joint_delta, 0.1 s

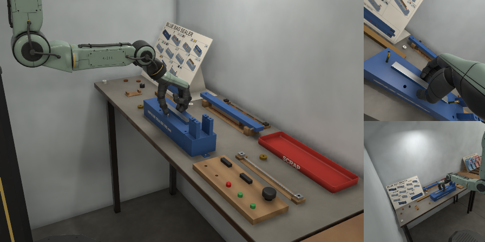R joints 10 -10 98 3 -51 -6, 505 -46 83, 0 -1 -100, 100 -9 0, 36, tips 19 27 148, 31 83 150, 8 82 150, -13 48 77. Torso joints 836. Base. Camera -225 -1154 671, 51 74 -43, 83 -56 2

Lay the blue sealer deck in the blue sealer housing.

R498500507498493503501t500501500i499500500m500499499r500500503 B500500500
